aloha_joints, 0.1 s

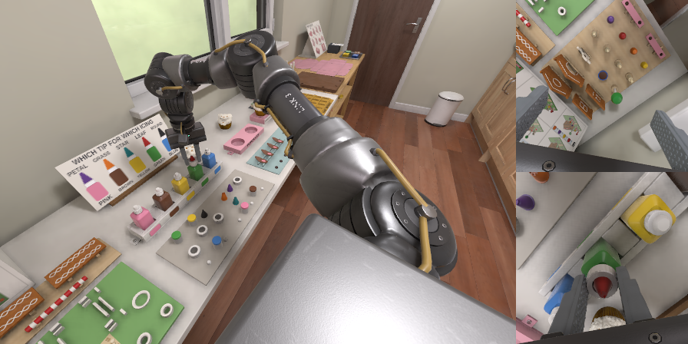R joints 108 32 -121 67 -76 22 148, 624 -379 103, 0 0 -100, 42 91 0, 31. L joints 156 37 -132 115 -75 46 -159, 421 321 332, 0 0 -100, -72 69 0, 110. Torso joints 676. Base. Camera 101 -66 553, 46 -59 -67, -79 -61 0
[2.727, 0.646, -2.311, 2.008, -1.305, 0.805, -2.777, 1.00, 1.885, 0.559, -2.116, 1.172, -1.330, 0.393, 2.587, 0.28, 0.676, 0.000, 0.000, 0.000]

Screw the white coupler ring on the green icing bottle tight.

[2.727, 0.646, -2.311, 2.008, -1.305, 0.806, -2.777, 1.00, 1.886, 0.559, -2.115, 1.173, -1.331, 0.392, 2.588, 0.42, 0.676, 0.000, 0.000, 0.000]
